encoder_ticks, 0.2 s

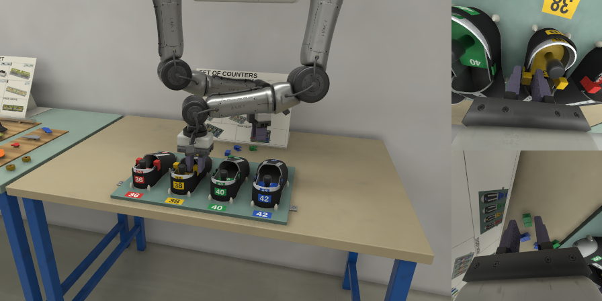R joints 4 3 -123 86 2 -81 2, -126 40 62, 0 0 -100, 85 52 0, 29. L joints 10 0 -71 79 10 -83 70, 236 -92 80, 0 0 -100, 1 -100 0, 23. Torso joints 611. Base. Camera 1134 217 538, -89 -22 -39, -24 97 2
2089,2081,646,3027,2065,1123,2067,29,2167,2046,1243,2951,2160,1100,2843,23,611,0,0,2048

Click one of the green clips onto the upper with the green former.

2081,2073,646,2964,2063,1175,2060,29,2167,2046,1243,2950,2160,1100,2843,23,611,0,0,2048
